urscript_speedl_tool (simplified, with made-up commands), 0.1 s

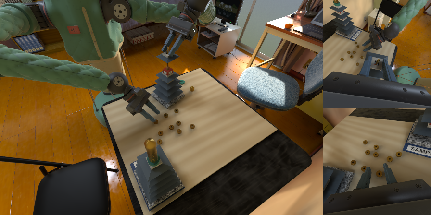R -49 516 381, 68 67 -30, -41 0 -91, 35. L 15 305 548, -55 67 -50, -67 0 74, 31. Camera 1319, -3 77 64, 100 4 0

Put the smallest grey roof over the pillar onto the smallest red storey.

right: speedl(in_tool([0.000, 0.000, 0.005, 0.00, 0.00, 0.00]), a=5)
right: rq_move(173)
left: speedl(in_tool([-0.096, 0.001, 0.087, 0.00, 0.00, 0.00]), a=5)
left: rq_move(194)
